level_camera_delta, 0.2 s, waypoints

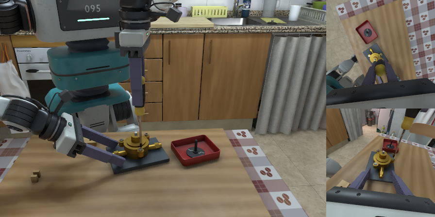R -129 441 609, 75 60 28, 36 0 -93, 76. L -58 265 592, 0 100 0, -7 0 -100, 28. Base. Camera 484, 0 45 89, 100 0 0

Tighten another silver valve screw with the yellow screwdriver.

R497511500499500502500 L500501499500448500472 B500500500
